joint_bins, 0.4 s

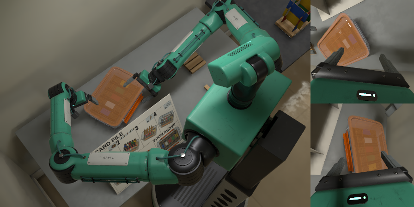R joints 57 38 -100 114 21 -38 -5, 493 -14 144, 41 57 -71, 83 10 55, 110. L joints 74 36 -99 75 -75 68 -4, 624 189 158, -22 -30 -93, 57 74 -37, 110. Torso joints 801. Base. Camera -10 584 1749, 22 -35 -91, -80 -60 3

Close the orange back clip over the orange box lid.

128 128 128 128 128 128 128 255 128 127 128 127 129 128 142 254 128 128 128 128
